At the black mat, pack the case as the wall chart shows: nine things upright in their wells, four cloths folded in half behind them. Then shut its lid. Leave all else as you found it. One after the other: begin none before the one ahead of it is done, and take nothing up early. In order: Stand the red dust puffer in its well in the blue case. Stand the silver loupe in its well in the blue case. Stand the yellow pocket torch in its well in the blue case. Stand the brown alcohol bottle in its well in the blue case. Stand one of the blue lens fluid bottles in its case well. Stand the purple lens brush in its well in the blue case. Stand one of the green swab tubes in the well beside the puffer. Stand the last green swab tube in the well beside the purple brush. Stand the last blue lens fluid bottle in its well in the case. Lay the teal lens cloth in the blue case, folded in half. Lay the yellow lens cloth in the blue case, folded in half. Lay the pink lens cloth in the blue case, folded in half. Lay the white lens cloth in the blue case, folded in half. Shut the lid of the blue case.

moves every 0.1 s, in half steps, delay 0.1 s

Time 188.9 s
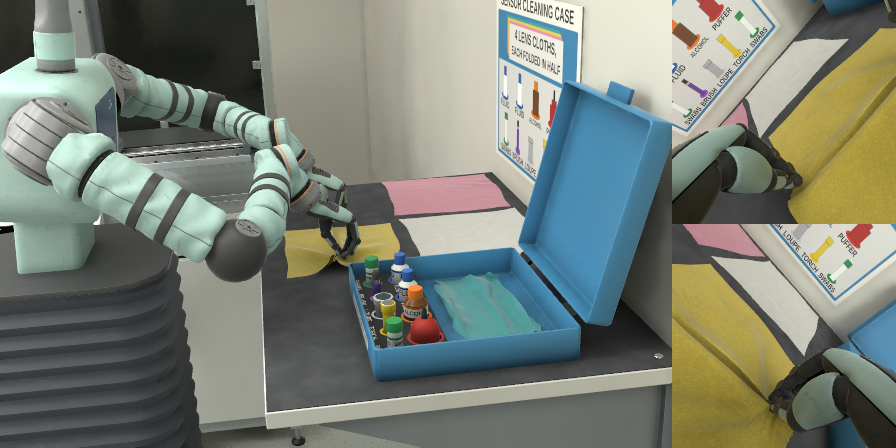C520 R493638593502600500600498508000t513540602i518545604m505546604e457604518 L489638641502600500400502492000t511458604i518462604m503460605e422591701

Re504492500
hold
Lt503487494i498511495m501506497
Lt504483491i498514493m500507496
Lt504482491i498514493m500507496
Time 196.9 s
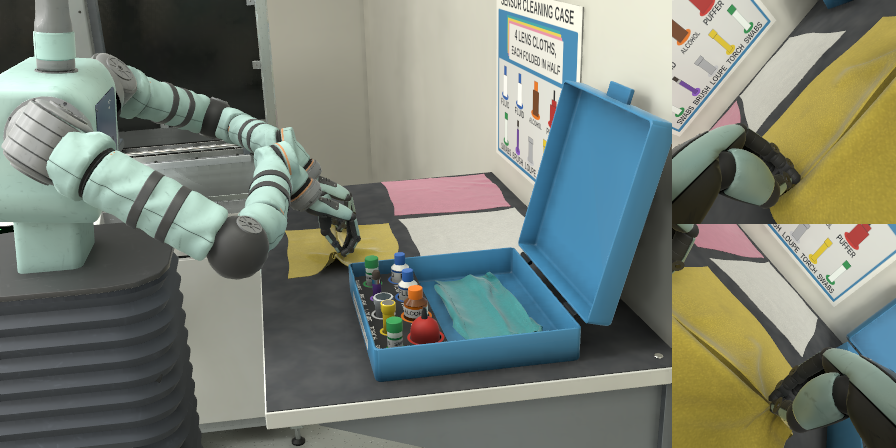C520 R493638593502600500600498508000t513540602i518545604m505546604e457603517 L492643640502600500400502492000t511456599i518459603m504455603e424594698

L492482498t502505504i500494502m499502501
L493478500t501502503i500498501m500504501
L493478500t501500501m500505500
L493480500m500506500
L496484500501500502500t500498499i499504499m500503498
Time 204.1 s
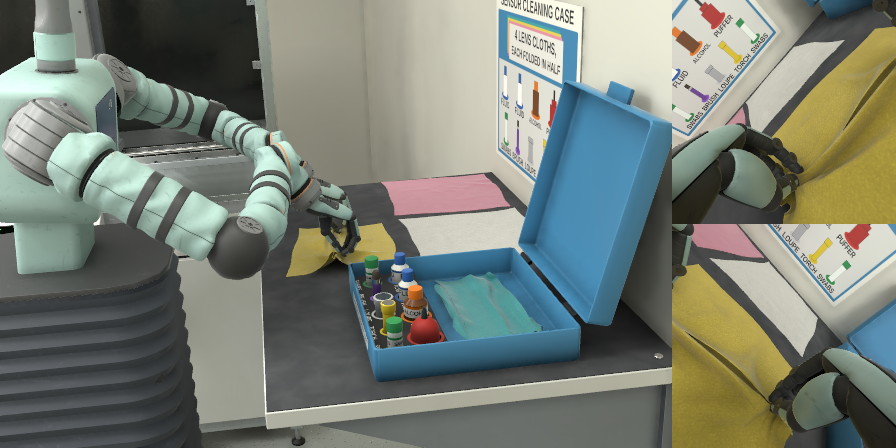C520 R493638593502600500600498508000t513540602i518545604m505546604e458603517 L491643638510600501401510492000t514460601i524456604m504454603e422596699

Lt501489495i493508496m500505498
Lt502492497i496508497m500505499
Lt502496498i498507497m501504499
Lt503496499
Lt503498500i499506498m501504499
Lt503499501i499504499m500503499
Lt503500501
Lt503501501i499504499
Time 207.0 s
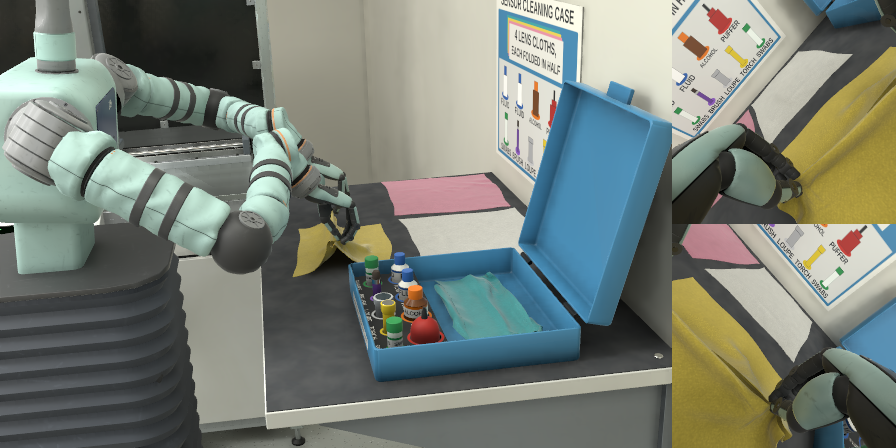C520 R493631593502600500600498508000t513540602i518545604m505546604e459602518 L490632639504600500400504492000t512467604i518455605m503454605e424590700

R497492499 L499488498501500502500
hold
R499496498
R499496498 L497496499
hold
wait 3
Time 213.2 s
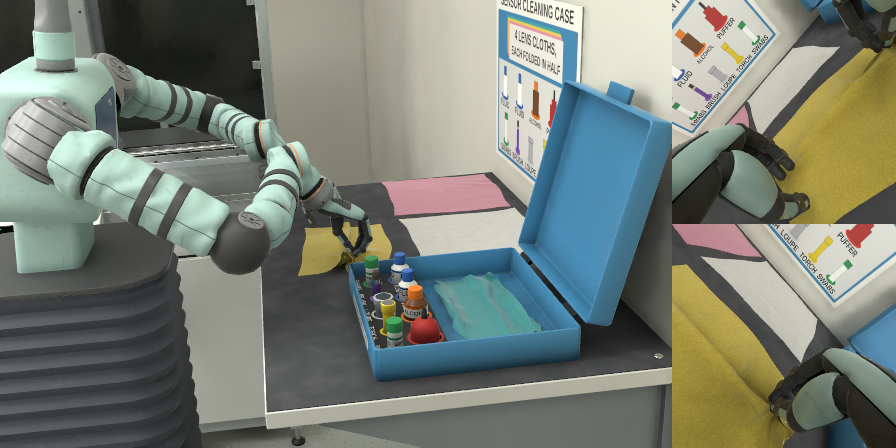C520 R499638594502600500600498508000t513540602i518545604m505546604e458602519 L484637638506600501400506492025t513480604i518441605m503442605e421593701

L497498499i500501500
L493504500500500493500
L488510500501500486500
L491512501
L495512499t500499500
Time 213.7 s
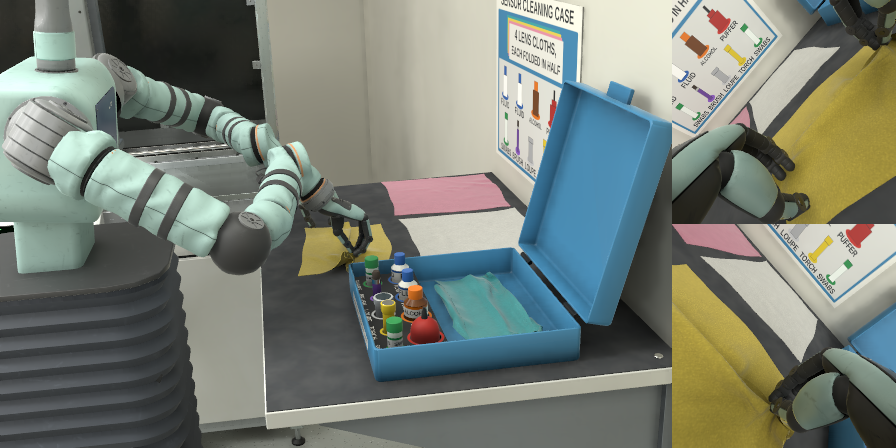C520 R499638594502600500600498508000t513540602i518545604m505546604e458602519 L483639638511599501401511492025t513480604i518442605m503442606e419595701

L496512498
L499508498
L499504498
L497502499
L497502499
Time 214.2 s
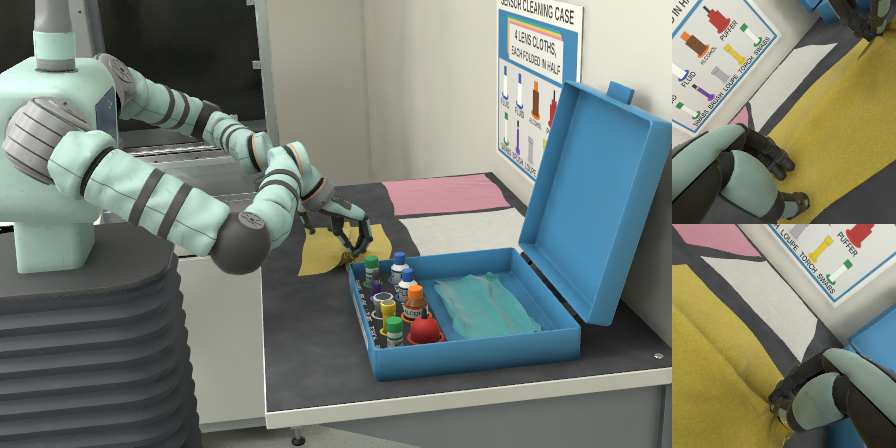C520 R499638594502600500600498508000t513540602i518545604m505546604e458602519 L483642638512599501401512492024t512479604i518442605m503442606e417597701

Lt500501500
L496502498
L492500498
L487500498
L485500497t500504501
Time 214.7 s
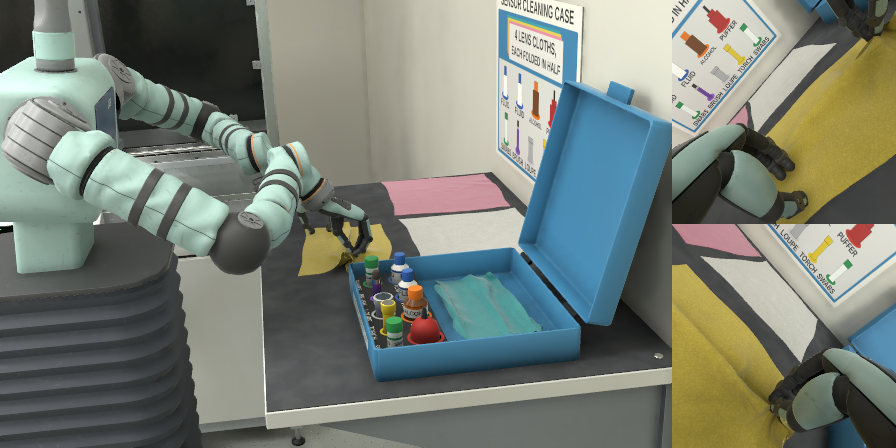C520 R499638594502600500600498508000t513540602i518545604m505546604e458602519 L482642638511599501401511492022t512477604i518442605m503442606e417597701

L484500496
L482498497t500506502
L482498497t500507502e498498504
L482500497t500507501e498498504
L482500497t500508501
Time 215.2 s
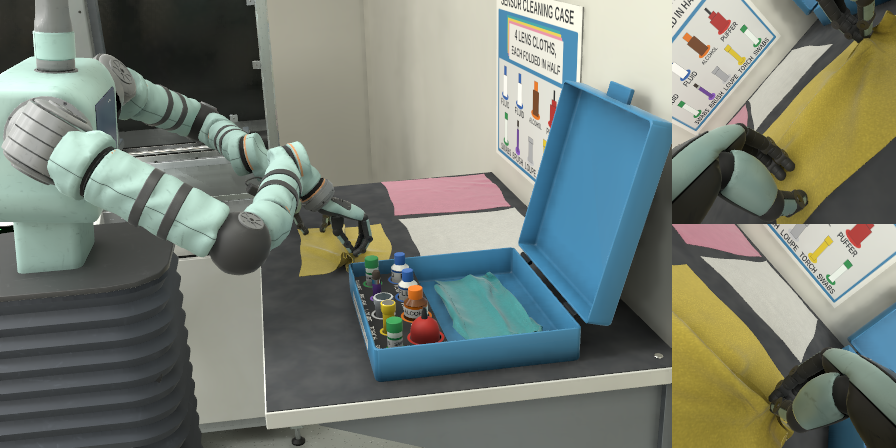C520 R499638594502600500600498508000t513540602i518545604m505546604e458602519 L479642638512599501401512492021t513476604i518442605m503442606e416597702

L482500497
L482500497t500509501
L482500497
L483500498t500509501
L487500498t500509501
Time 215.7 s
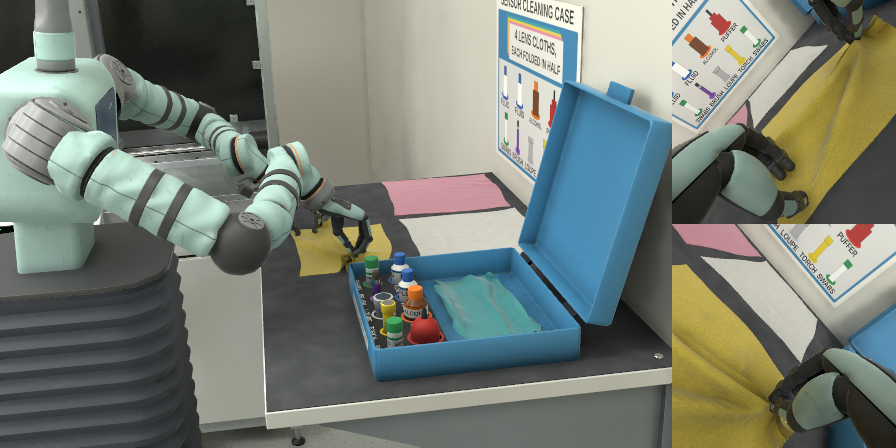C520 R499638594502600500600498508000t513540602i518545604m505546604e458602519 L475642637512599501401512492023t513478604i518442605m503442606e414598703

L490502499
L492502498
Lt500509501
L495500499
L495496499
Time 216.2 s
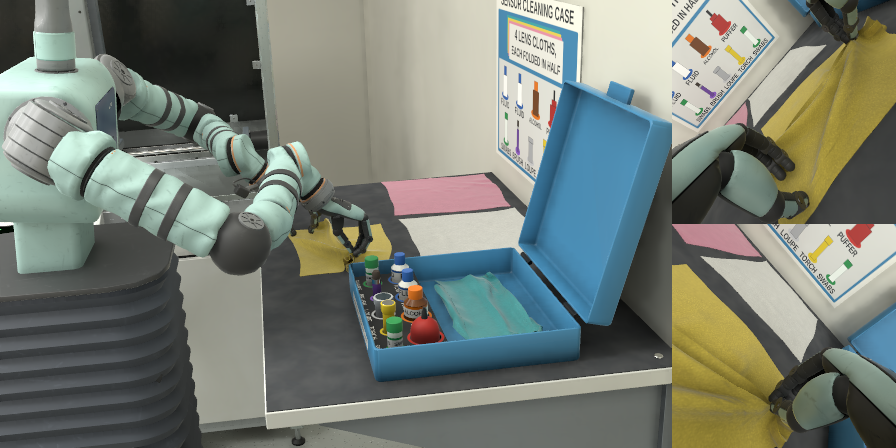C520 R499638594502600500600498508000t513540602i518545604m505546604e458602519 L473642637512599501401512492023t513478604i518442605m503442606e413598703

L496490498
L499484498t499507501
L502480499t499498500
L509482499t500494499
L513486499t500493499
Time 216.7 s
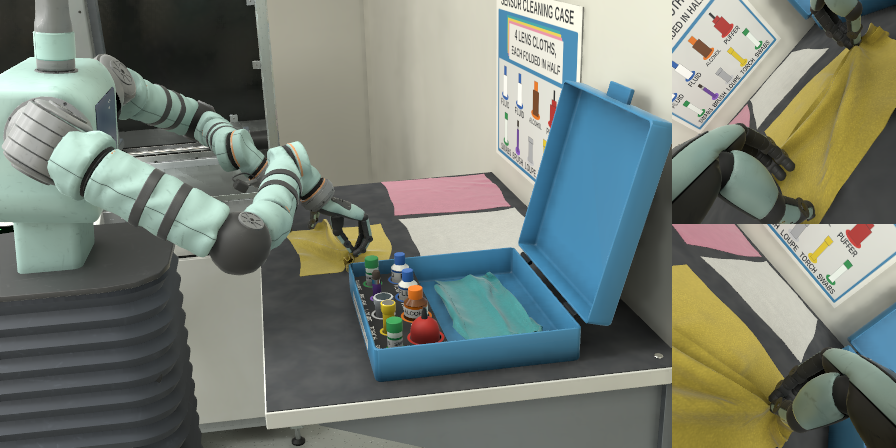C520 R499638594502600500600498508000t513540602i518545604m505546604e458602519 L473639637511599501401512492031t513486605i518442605m503442606e414597703

L509490499
L502494499
hold
Lt500499500
L501496497t500502500i500497500m500498500
L513492499499500503500
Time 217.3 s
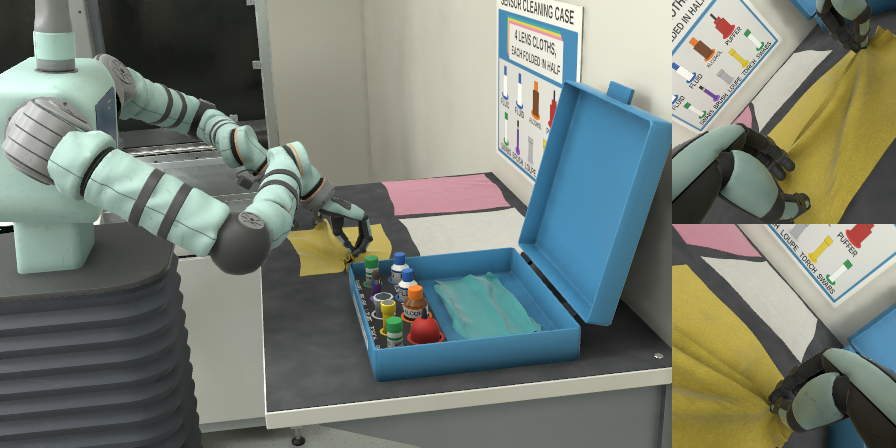C520 R499638594502600500600498508000t513540602i518545604m505546604e458602519 L475638637512599501401512492025t513480605i518442605m503442606e415596703

L528488500499498505500m500497500
L540488502500498507500t500503500i500497500m500496500
L544492504501500509500t500502500m500498500
L544498504499500510500t500504500i500496500m500496500
L539504503499500510500t500502500i500498500m500499500e527488487
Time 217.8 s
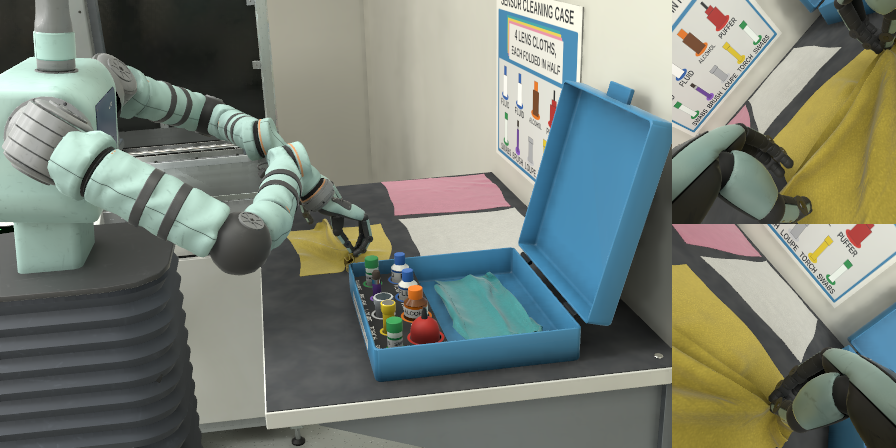C520 R499638594502600500600498508000t513540602i518545604m505546604e458602519 L485637638505600500401505491033t513483605i518438605m503438606e420594701

L523510500t500503500i500497500m500497500
L509514499501500502500
L500516500
L497514499
L499510498
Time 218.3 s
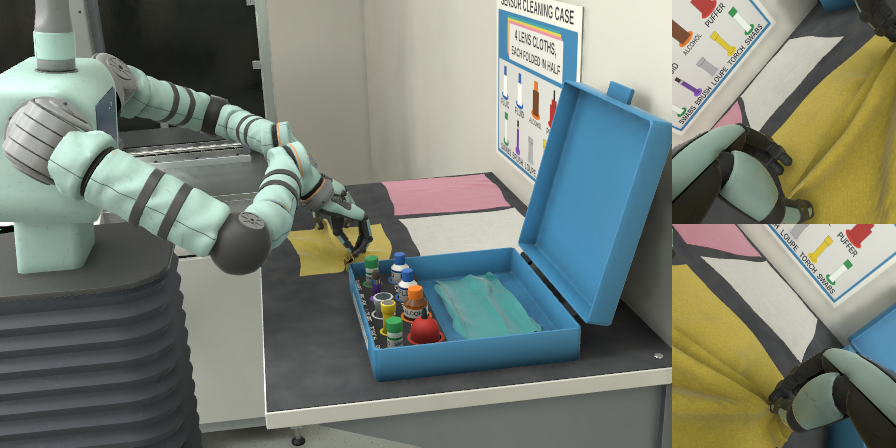C520 R499638594502600500600498508000t513540602i518545604m505546604e458602519 L489641639500600500400500491039t512486605i518435605m503435606e424593699

L499508498
L499504498
L497500499t500499500i500502500m501502500
Lt501494500i500503500
L495500499t501489498i500506499m500504499
L494500497t502479495i500512498m500508498
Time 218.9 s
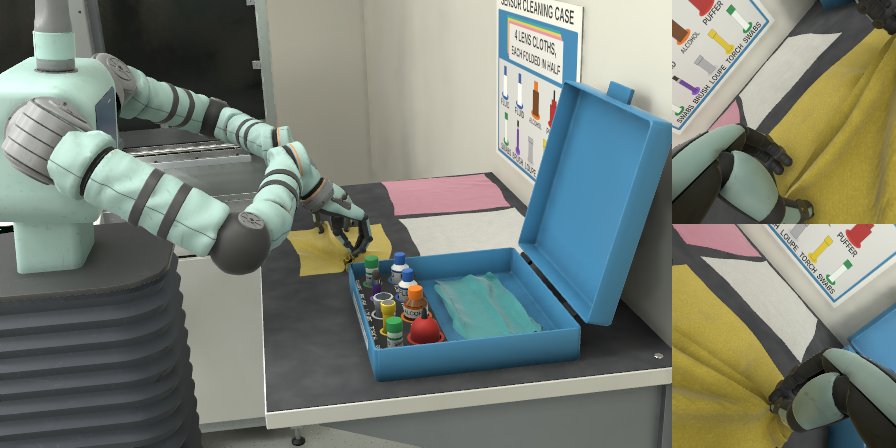C520 R499638594502600500600498508000t513540602i518545604m505546604e458602519 L490643639501600500400501491038t513486605i518436605m503435605e423595698

L494500497t503471491i499518496m500512497
L494498497t502475491i499516495m500511497
L494496497t501486495i499511497m500509498
L494496497t500497500i500504499m500504500
Lt500501501i500503500m500501501
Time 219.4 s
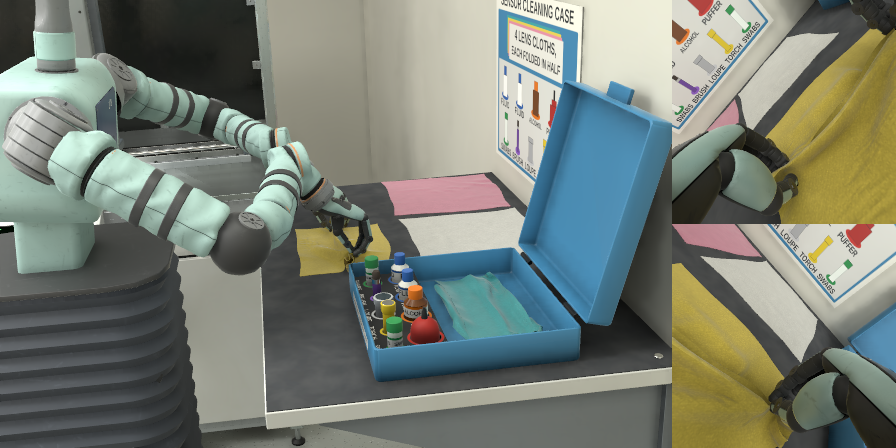C520 R499638594502600500600498508000t513540602i518545604m505546604e458602519 L488643638501600500400501491000t514461599i517450603m503447602e423595698

L495498499t499504502i501502500
L494498497t499505502i500501500m500500501
L496496498500500496500t499506503i500499501m500499502
L499496498500500493500t499510504i500496502
L499498498501500495500t499509503
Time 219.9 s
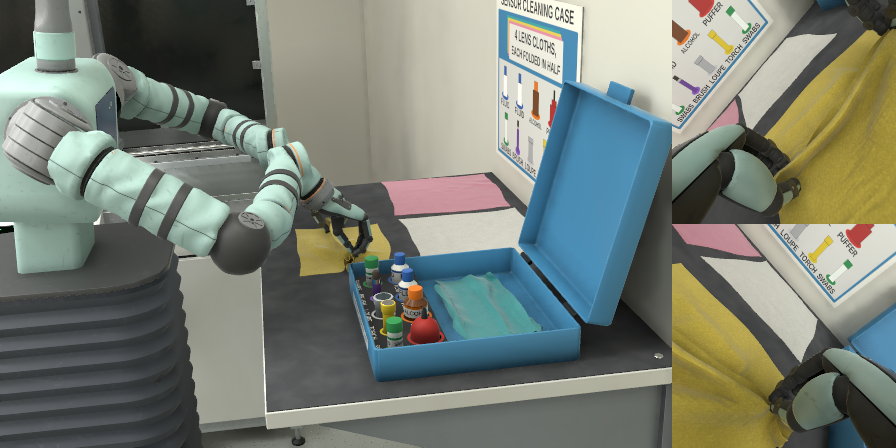C520 R499638594502600500600498508000t513540602i518545604m505546604e458602519 L488643638502600500400502491004t514466602i517450604m503448604e422595699

L499498498500500496500t499505502i501499501m500501501
Lt500499500i500501500m500501500
L499500498501500497500t501494498i500505498m500502499
Lt501487496i499509497m500504498
L500500500501500497500t502482493i499511496m500506498
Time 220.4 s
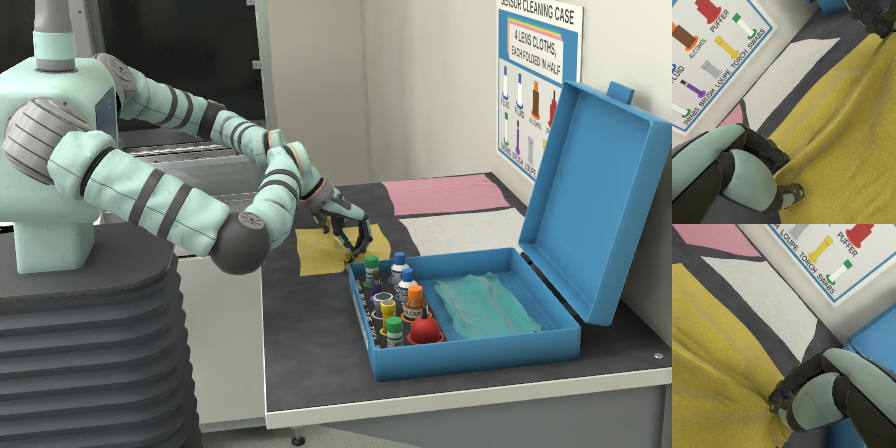C520 R499638594502600500600498508000t513540602i518545604m505546604e458602519 L488643638506600500401506491008t513470604i518449605m503448605e421596699

L502498499t503477489i499514494m501508497
L502496499501500497500t504476486i500517492m501508496
L500496500501500497500t504475485i500518491m501508496
L500498500501500497500t505475485i501519491m500507497
L499498498501500497500t505474485
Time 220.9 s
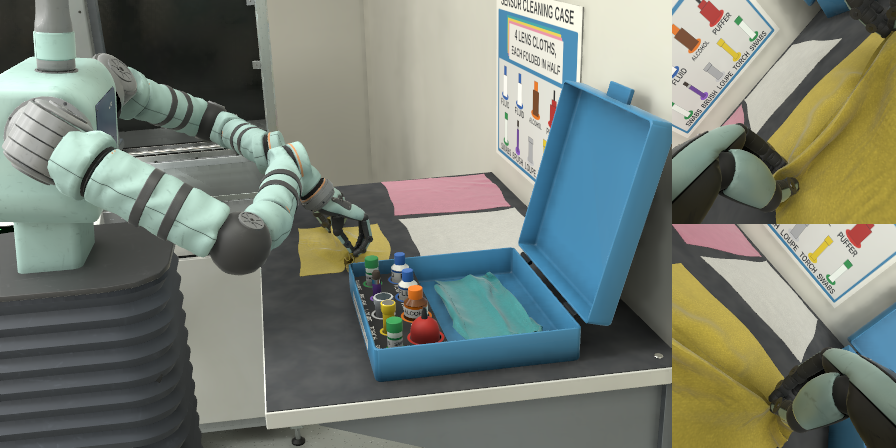C520 R499638594502600500600498508000t513540602i518545604m505546604e458602519 L489643638508600501401508491000t512463602i514452604m504453603e421597699

L499496498501500497500i500520491m500508497
Lt503474484
L499498498t503474484i498521490m500506497
Lm500506497
hold
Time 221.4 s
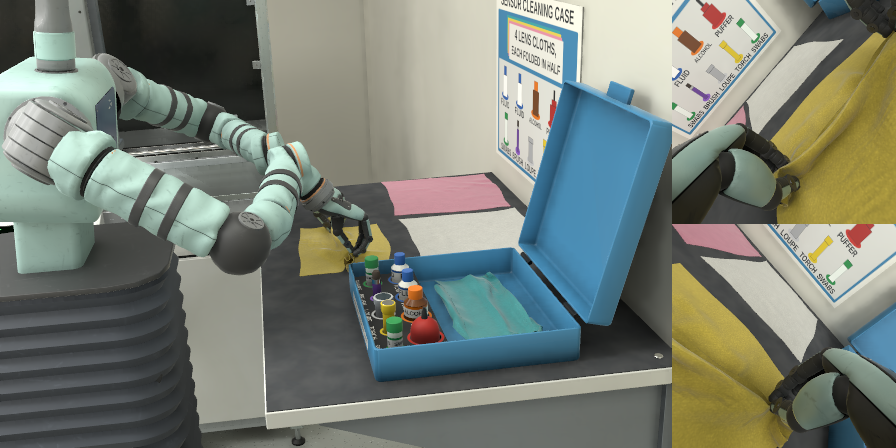C520 R499638594502600500600498508000t513540602i518545604m505546604e458602519 L489643638510600501401510491000t514462602i517452605m503456602e421597699

Lt504473484i499522489
R497496499 L499496498
R496494498 L499492498m501506497
R495492499 L499486498
R495488499 L500482500498500501500t503473483m501507497
R492486498 L500480500499500503500m500507497
R492486498 L499478498
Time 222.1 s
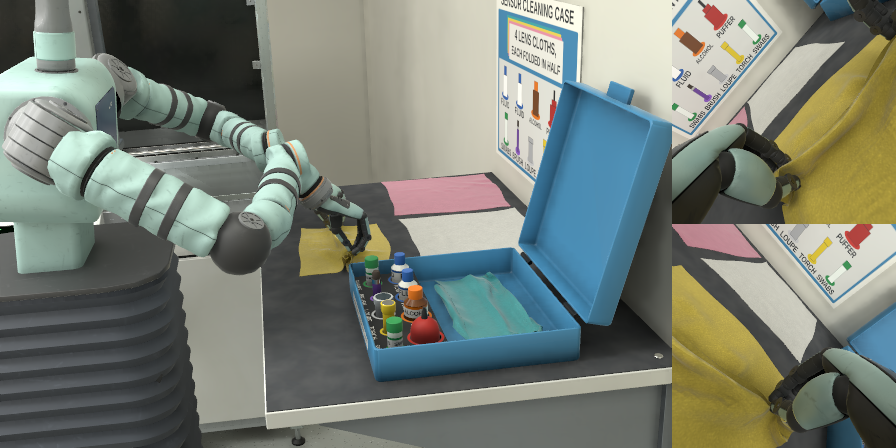C520 R498637594502600500600498508000t513540602i518545604m505546604e458602519 L489641638509600501401509491000t515462602i518451605m504456603e421596699

R492486498 L499476498499500503500
R492484498 L500476500
R492484498 L502476499499500503500
R490486499 L502476499
R490486499 L500478500499500503500
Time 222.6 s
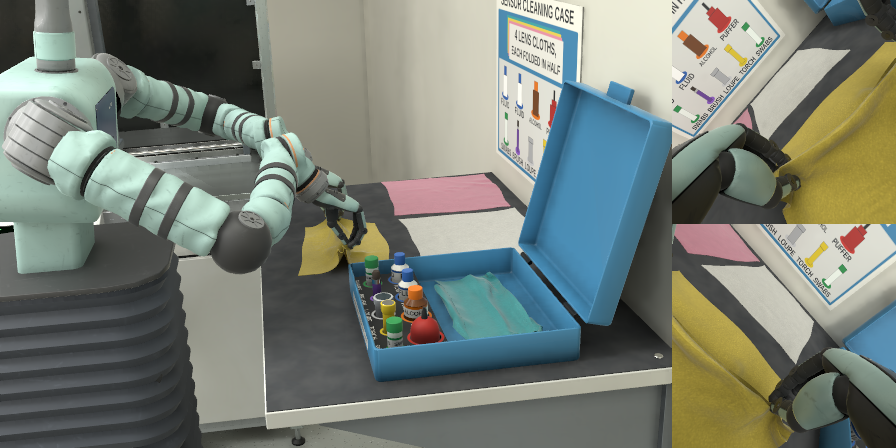C520 R496634594502600500600498508000t513540602i518545604m505546604e459602518 L490636638507600500401507491000t515462602i518451605m504457603e423593700

R492486498e506492499 L500478500500500504500
R492486498 L500480500
R492486498 L499482498
R495490499 L499484498
L499490498501500502500
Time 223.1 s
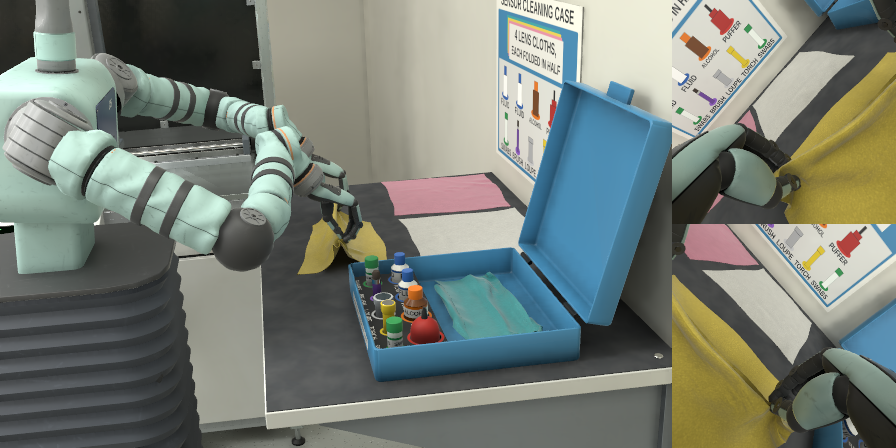C520 R494631594503600500600497508000t513540602i518545604m505546604e459601518 L490631639504600500400504491000t515462602i518451605m504457603e424590700

R497496499 L499494498
hold
hold
hold
R497494499 L497494499
R499488498 L497490499
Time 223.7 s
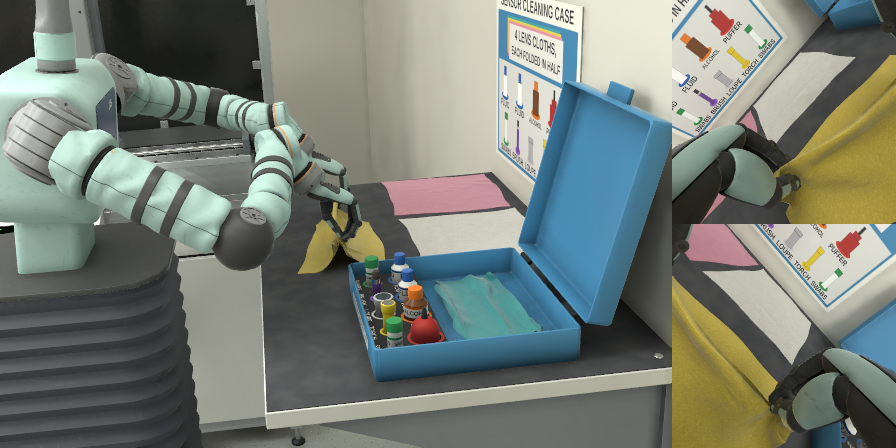C520 R494630594502600500600498508000t513540602i518545604m505546604e459600518 L490630639504600500400504491000t515462602i518451605m504457603e425589700

R498482497 L499484498
R496478498 L498478497
R497470499 L496470498
R499462498 L497462499
R499458498 L499458498e509472504
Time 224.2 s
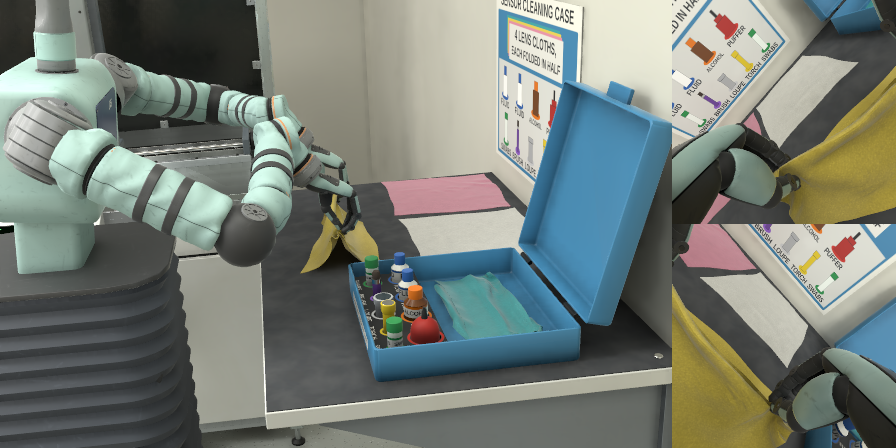C520 R494626594502600500600498508000t513540602i518545604m505546604e460599519 L490625638504600500400504491000t515462602i518451605m504457603e426587700

R497456499 L499456498
R497454499 L499456498
R497454499 L497454499
R498454497t504523486 L496454498
R498454497t504522486m499490495 L498456497
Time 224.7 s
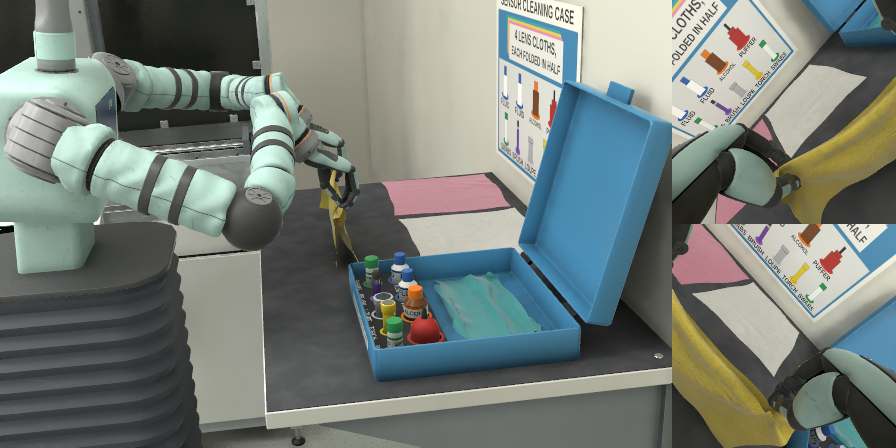C520 R494614594502600500600498508000t513543600i517543603m505546604e463593520 L490614639504600500400504491000t515462602i518451605m504457603e428579701

R499456498 L499458498
R499462498 L499460498
R497468499 L499468498
R496474498m501489494 L499474498
R496480498 L497482499
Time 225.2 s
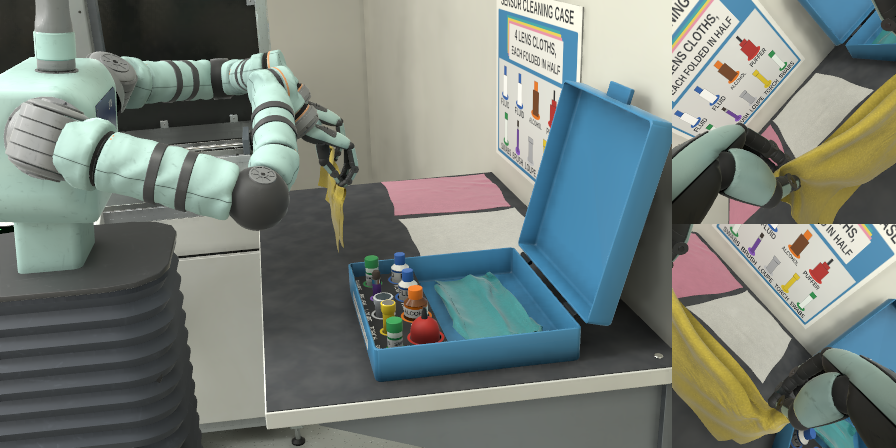C520 R494604594502600500600497508000t511544600i517541603m503546605e466586521 L490604638504600500400504491000t515462602i518451605m504457603e430573701

R497488499 L497488499
R497492499
hold
Rt506517489i499488493m502492496
L498496497
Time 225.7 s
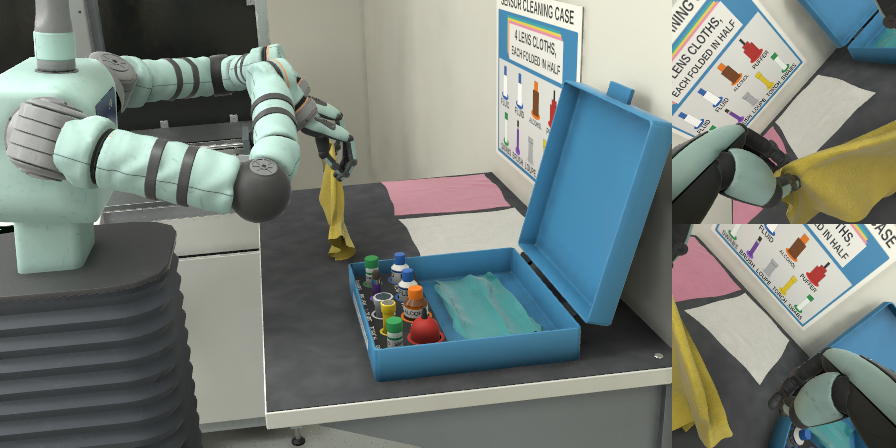C520 R494601594502600500600498508000t511548598i517539601m502543603e467584521 L490602639504600500400504491000t515462602i518451605m504457603e430571701

hold
hold
Rm502492496
hold
hold
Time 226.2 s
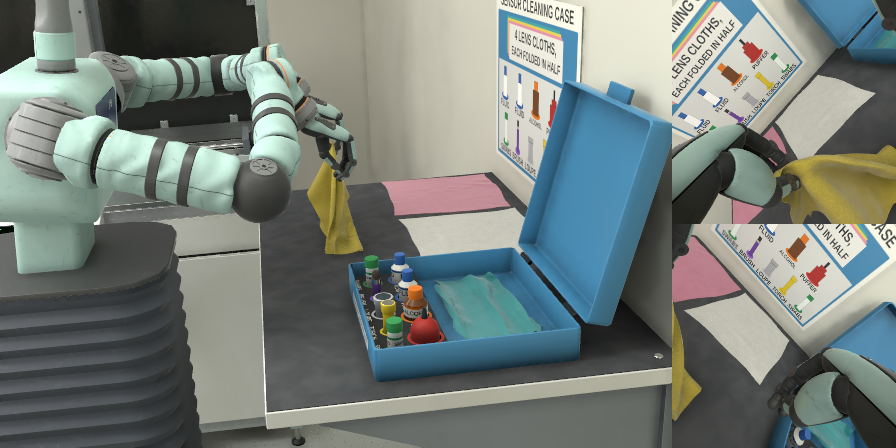C520 R494601594502600500600498508000t511549598i518539601m503543603e467584521 L490602638504600500400504491000t515462602i518451605m504457603e430571701

hold
hold
hold
R497500499503500501500t504513491i499490495
R498504501505500501500t503510494i499492497m500494497
R498508504510500501500t503504498i499496499m500496498
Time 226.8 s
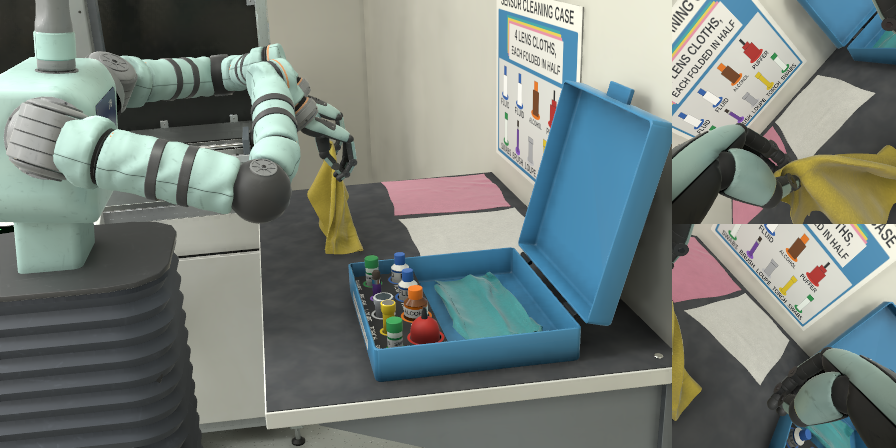C520 R494602594502600501600498508000t512549598i518538601m504543604e467584521 L490602638504600500400504491000t515462602i518451605m504457603e430571701

R496514505513500502500t502491503i501505502m500502500
R495520507517498502500t502481506i501513504m500507501
R496526509524498502500t501482506i501512504m500506501
R495530512527500503500t501477507i501517505m500510502
R496534514528500505500t501480507i501513505m500506502
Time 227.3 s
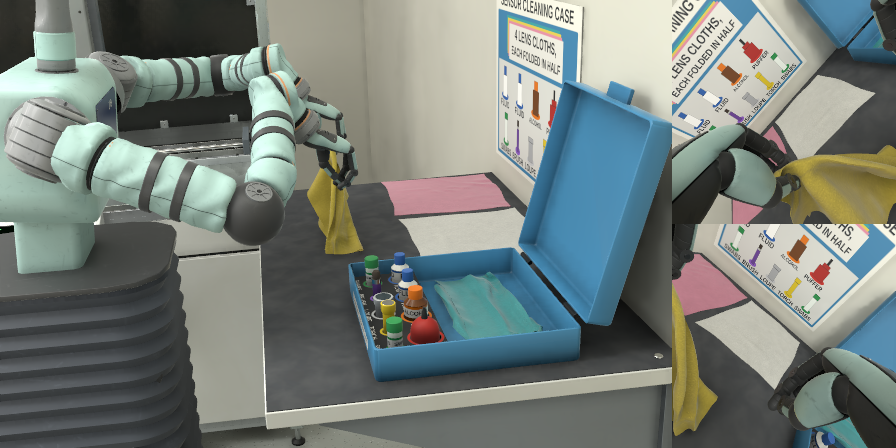C520 R494607597500599516600499509000t511547598i517538600m503545603e463593519 L490602638504600500400504491000t515462602i518451605m504457603e430571701

R496534514530498503500t501475507i501519505m500511502
R496534514529498502500t501480507i501514505m500506502
R496534514529498502500t502474507i501519505m500511502
R496534514530500503500t502482506i500511504m500504501
R495534512530500503500t501488501i500508501m500506500
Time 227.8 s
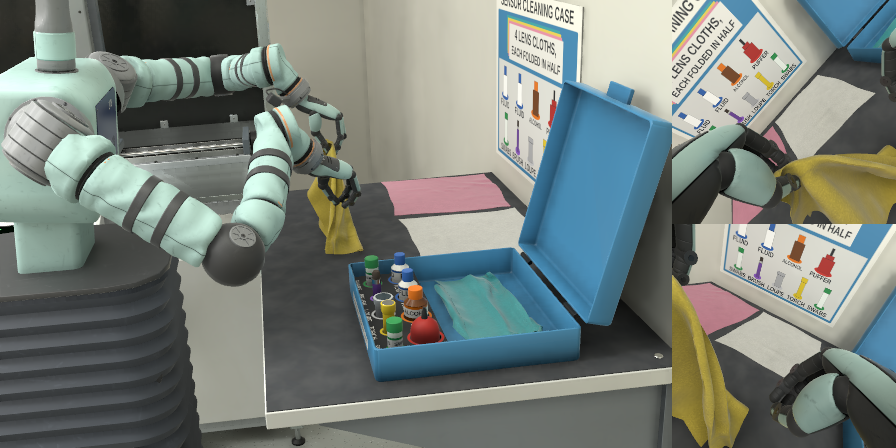C520 R493617602497591541600499510007t511532603i518550604m503553605e455606514 L490602638504600500400504491000t515462602i518451605m504457603e430571701

R495536515530498503500t500497500i500502500m500501500
R495536515530498503500t500493500i500507500m501507500
R496536516530500503500t500498500i500501500m501501500
R495534519524500502500t500493500i500506500m500506500
R495534524517500502500t500490500i500510500m500510500
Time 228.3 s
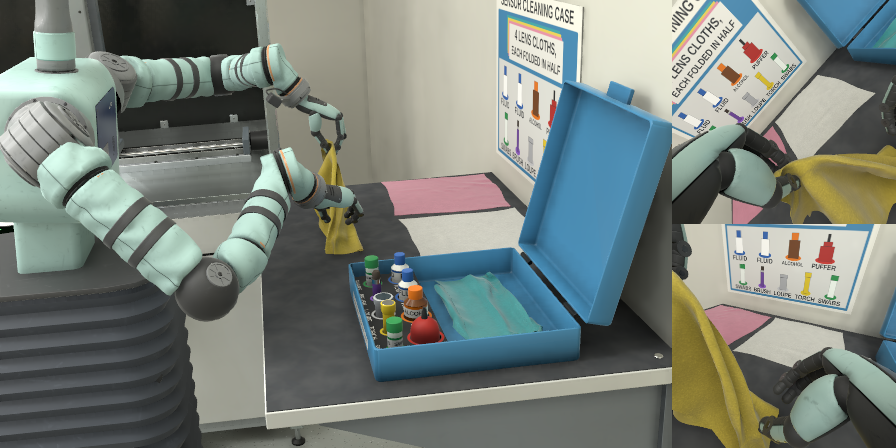C520 R493627607493576565599500510027t512520604i518559605m504559605e445617510 L490602638504600500400504491000t515462602i518451605m504457603e430571701

R494532526t500489500i500511500m500511500
R494528526
R497522523502500499500
R497516518
R494508510
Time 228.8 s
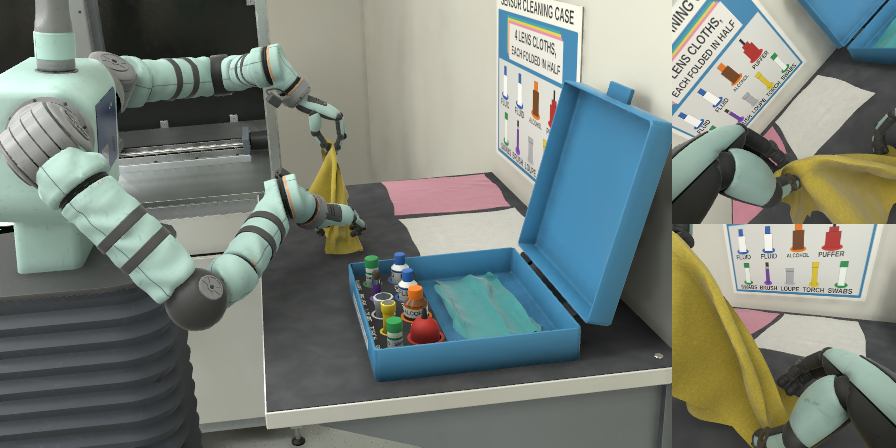C520 R492636614492571570599500511048t512509604i518570605m504570605e441622515 L490602638504600500400504491000t515462602i518451605m504457603e430571701

R496502505
R498500501
hold
hold
Rt500503500i500497500m500497500
R498494497t500504500i500498500m500499500
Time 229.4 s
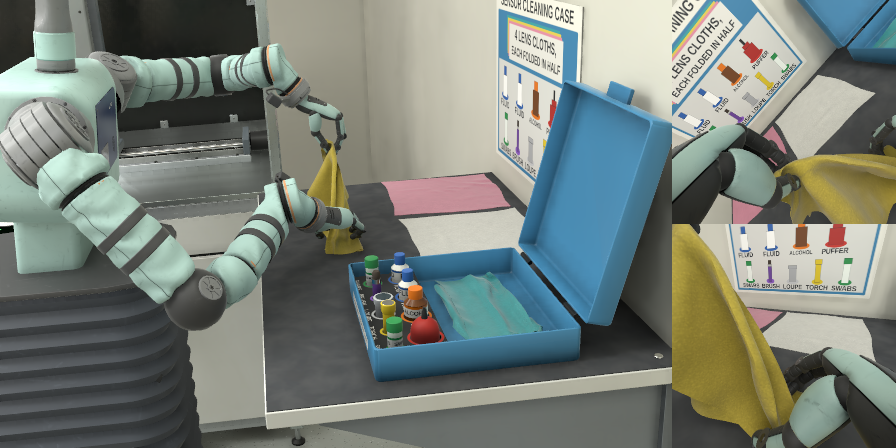C520 R492638616493570571599500510049t512509604i518570605m504570605e440623517 L490602638504600500400504491000t515462602i518451605m504457603e430571701

R499494494t501511499i499493499m500497499
R500494496t500505500i500496500m500496500
R498494497t500504500i500495500m500495500
R498494497t500503501i500496501
Rt500503500i500496500m500495500
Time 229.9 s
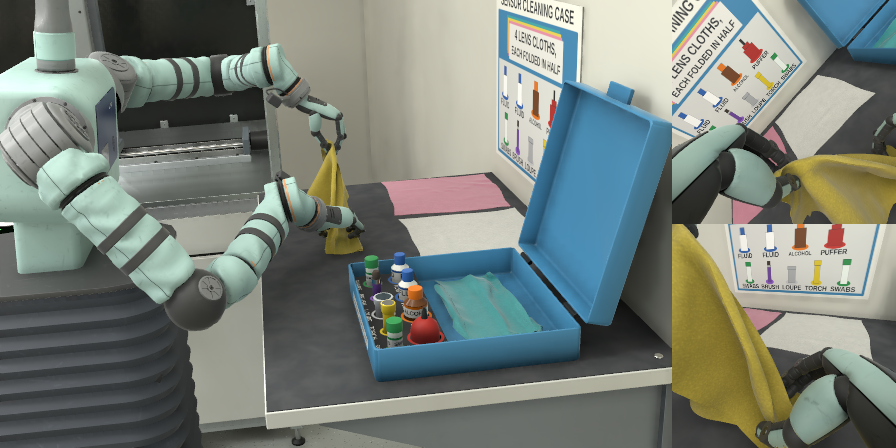C520 R492637616493570571599500510035t513516604i518563605m504565605e440622516 L490602638504600500400504491000t515462602i518451605m504457603e430571701

Rt500499500i500499500m500498500
Rt500508498i500494498m500496499
Rt501516496i500489498m500495499
Rt502522494i499486497m500493499
Rm500494499
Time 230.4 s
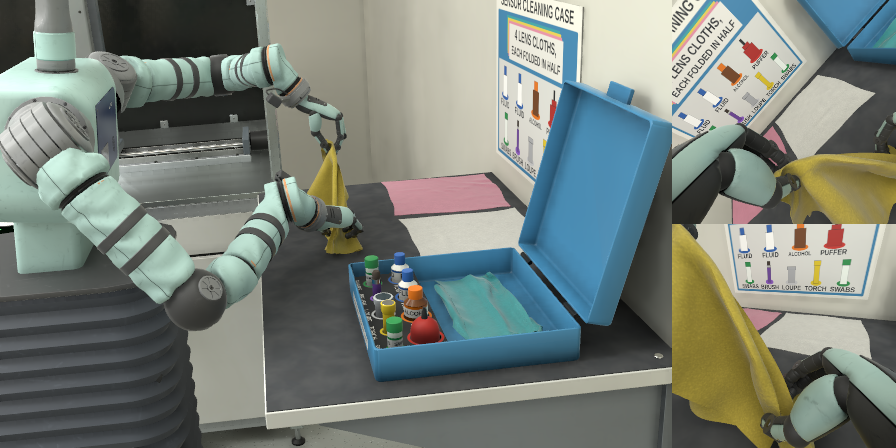C520 R492637616493570571599500510016t513527602i518554604m504559604e440622516 L490602638504600500400504491000t515462602i518451605m504457603e430571701

Rt501511497i500492498m500494499
Rt500507498i500494498m500495499
Ri500493498m500496499
Rt500508497i499492497m500496499
Ri500491497m500496500
Rt501509497i500490497
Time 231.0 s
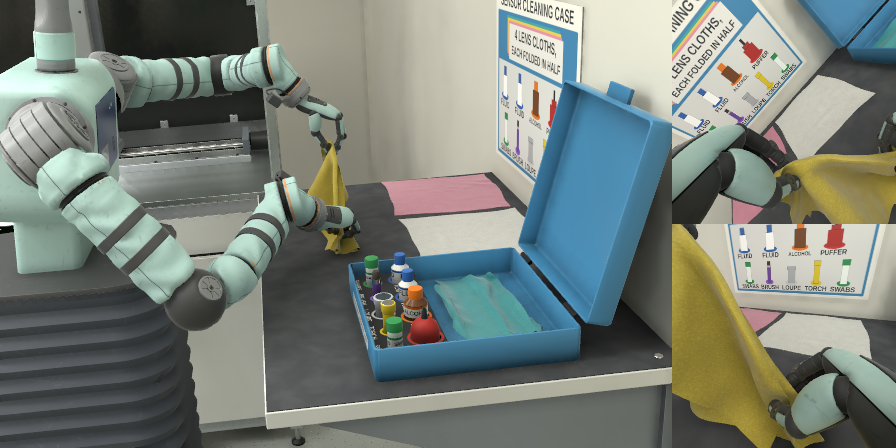C520 R492637616493570571599500510000t514537601i517549604m504550603e440622516 L490602638504600500400504491000t515462602i518451605m504457603e430571701

hold
Rt500510496i499489496m500496499
Rt500511496i499488496
Rt500512495
Rm500496499
Ri499487495
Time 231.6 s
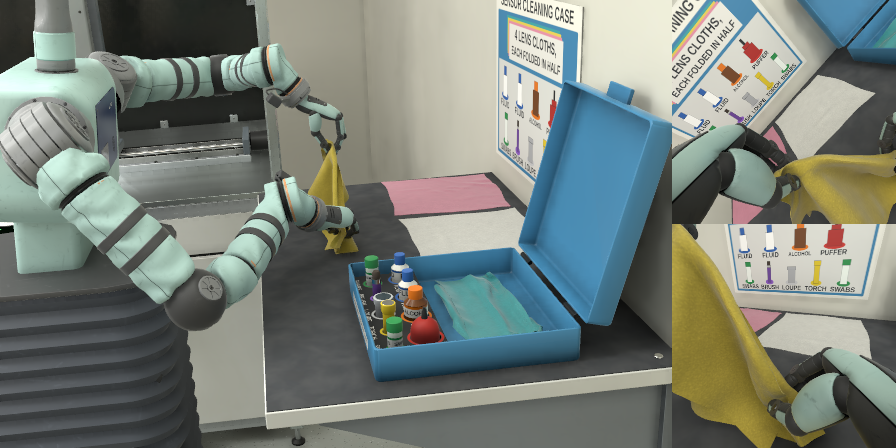C520 R492637616493570571599500510000t515538602i518549605m504547603e440622516 L490602638504600500400504491000t515462602i518451605m504457603e430571701

Rt500512495
Ri499486495m500497499
Rt500513494
Ri499486494m500497499
Rt501514494i498486494
hold
R498496497m500498499
R500494496497500499500i499485494m500497499
R499490494495500499500
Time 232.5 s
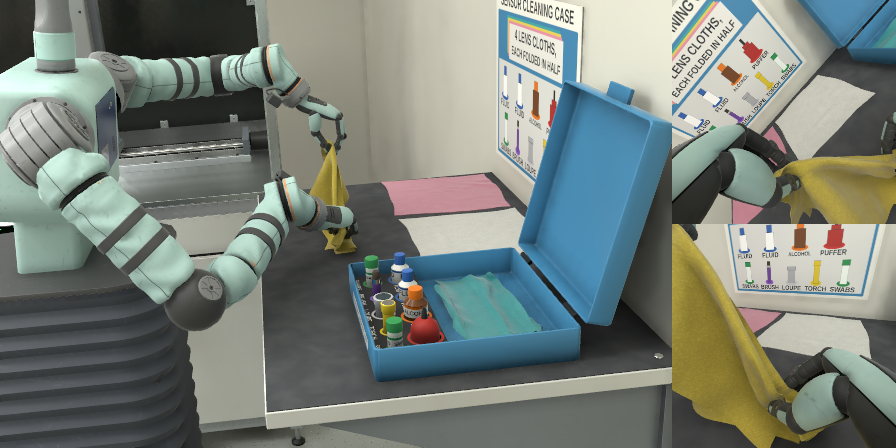C520 R492637615493571570599500510000t513538602i517548605m503545603e440622516 L490602638504600500400504491000t515462602i518451605m504457603e430571701

R498484489492500498500
R500480484487500498500t502515494m501497499
R500476479483500498500
R500472477480500498500t502515493i501484493
R501466474479500496500m500496498
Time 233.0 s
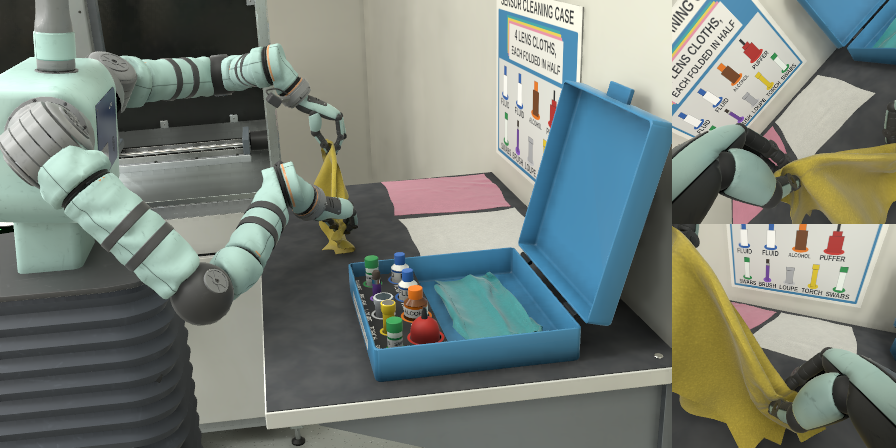C520 R492633611494579562599500510000t513538603i516549606m503545604e443620515 L490602638504600500400504491000t515462602i518451605m504457603e430571701

R501464474477500497500
R502464476477500497500t501515493
R500462477476498495500e532466502
R501460478475500496500e534464506
R501460481476500498500e530466512
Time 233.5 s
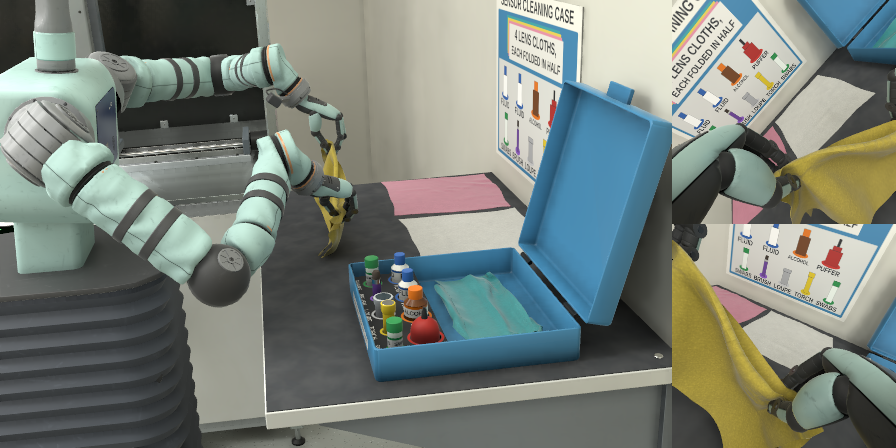C520 R493624604497590543599498511000t514538603i518548606m503544603e450613515 L490602638504600500400504491000t515462602i518451605m504457603e430571701

R500460484477500497500
R500458484477502497500 L497496499
R498458485477502497500
R499458487477502497500
R500458488477502497500
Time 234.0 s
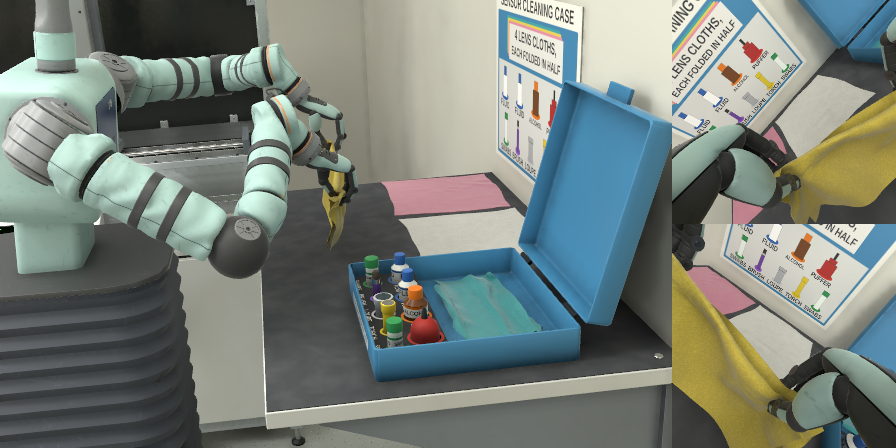C520 R493613599500597523599498510000t514538603i519548606m503544603e457604519 L490602638504600500400504491000t515462602i518451605m504457603e430571701

R498458489479502496500
R499462491480502498500
R499466491483500498500
R498470492486500496500
R499478494489500497500
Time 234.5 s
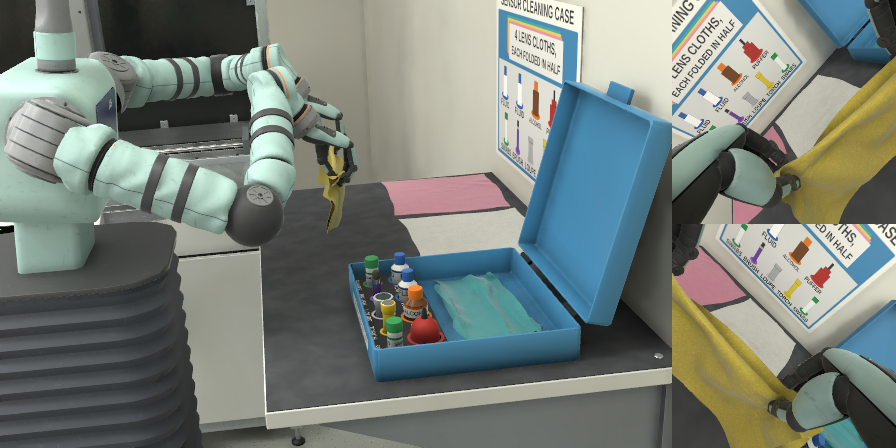C520 R494604596503600505599497510000t514538603i519548606m503544603e463594524 L490602639504600500400504491000t515462602i518451605m504457603e430571701

R497486495493500500500
R498492497
R498494497
hold
hold
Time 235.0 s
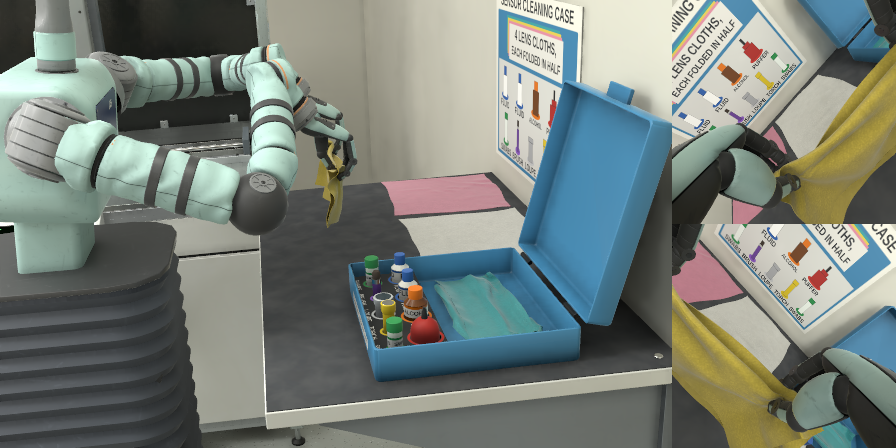C520 R494602595503600500599497509000t514538603i519548606m503544603e465590525 L490602639504600500400504491000t515462602i518451605m504457603e430571701

R497496499
hold
hold
R495496499
hold
